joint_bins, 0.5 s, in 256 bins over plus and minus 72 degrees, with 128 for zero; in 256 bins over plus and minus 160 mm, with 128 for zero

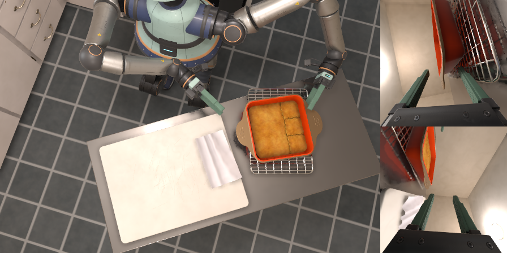R joints 110 -6 -108 113 -8 -56 -148, 347 262 139, 47 88 0, 0 0 100, 48. L joints 41 136 -103 100 -134 -69 -47, 227 579 68, 96 -21 -18, -18 3 -98, 75. Torso joints 249. Camera 631 234 1251, -17 -5 -98, -28 96 0

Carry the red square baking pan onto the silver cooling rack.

128 128 128 128 128 128 128 153 128 114 128 100 128 118 139 254 128
